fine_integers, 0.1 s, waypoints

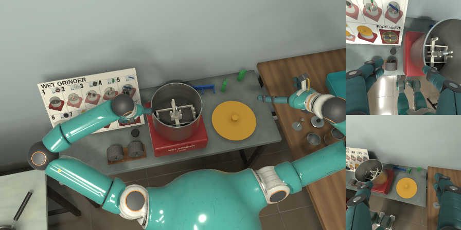R 332 -315 497, 73 21 -65, 26 -97 -2, 126, tips 0 -75 146, 12 74 147, -12 74 147. L 433 174 295, 30 -15 -94, -3 -99 15, 83, tips 0 50 146, 12 -49 147, -12 -50 147. Base. Camera -155 161 1402, 45 -10 -89, -19 -98 1
33226,-31481,49741,-27203,-3424,-12553,12610,0,-7489,14559,1151,7363,14674,-1152,7363,14674,43278,17436,29502,29550,-48,4512,8283,0,5047,14583,1152,-4916,14692,-1152,-4976,14695,0,0,0

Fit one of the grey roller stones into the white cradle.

33237,-31514,49741,-27215,-3414,-12548,12610,0,-7487,14559,1152,7360,14675,-1151,7360,14675,42198,21662,26228,29552,-63,4481,8299,0,5021,14581,1152,-4902,14691,-1152,-4946,14681,-43,-7,3
